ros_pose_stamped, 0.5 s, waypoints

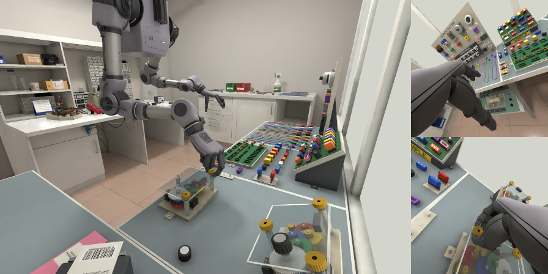R 397 -318 86, 1 0 -100, 91 -42 1, 18, tips 14 30 124, 22 63 125, 5 62 125, -12 43 56, -28 40 51. L 289 320 189, 24 0 -97, -97 0 -24, 96, tips 15 12 123, 26 -105 124, 5 -106 125, -16 -106 122, -40 -102 103. Base. Camera 504 -867 391, -22 92 -31, 97 22 -1
right_pose: {position: {x: 0.3972, y: -0.3176, z: 0.0865}, orientation: {x: 0.842, y: 0.540, z: 0.002, w: 0.003}}
right_gripper: {position: 0.0177}
right_thumb: {thumb_x: 0.0145, thumb_y: 0.0298, thumb_z: 0.1239}
right_index: {index_x: 0.0219, index_y: 0.0626, index_z: 0.1246}
right_middle: {middle_x: 0.0050, middle_y: 0.0624, middle_z: 0.1253}
right_ring: {ring_x: -0.0118, ring_y: 0.0426, ring_z: 0.0556}
right_little: {little_x: -0.0277, little_y: 0.0400, little_z: 0.0512}
left_pose: {position: {x: 0.2893, y: 0.3198, z: 0.1893}, orientation: {x: -0.700, y: 0.703, z: -0.085, w: 0.086}}
left_gripper: {position: 0.0960}
left_thumb: {thumb_x: 0.0150, thumb_y: 0.0120, thumb_z: 0.1231}
left_index: {index_x: 0.0259, index_y: -0.1054, index_z: 0.1244}
left_middle: {middle_x: 0.0050, middle_y: -0.1062, middle_z: 0.1253}
left_ring: {ring_x: -0.0161, ring_y: -0.1063, ring_z: 0.1217}
left_little: {little_x: -0.0397, little_y: -0.1020, little_z: 0.1032}
base: {forward: 0.0000, left: 0.0000, turn_left: 0.000}

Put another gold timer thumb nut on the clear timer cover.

right_pose: {position: {x: 0.3995, y: -0.3178, z: 0.0874}, orientation: {x: 0.979, y: 0.205, z: 0.002, w: 0.001}}
right_gripper: {position: 0.0032}
right_thumb: {thumb_x: 0.0171, thumb_y: 0.0479, thumb_z: 0.1180}
right_index: {index_x: 0.0209, index_y: 0.0544, index_z: 0.1220}
right_middle: {middle_x: 0.0050, middle_y: 0.0528, middle_z: 0.1205}
right_ring: {ring_x: -0.0116, ring_y: 0.0424, ring_z: 0.0559}
right_little: {little_x: -0.0275, little_y: 0.0401, little_z: 0.0511}
left_pose: {position: {x: 0.2895, y: 0.3199, z: 0.1895}, orientation: {x: -0.700, y: 0.703, z: -0.085, w: 0.086}}
base: {forward: 0.0001, left: 0.0000, turn_left: 0.000}
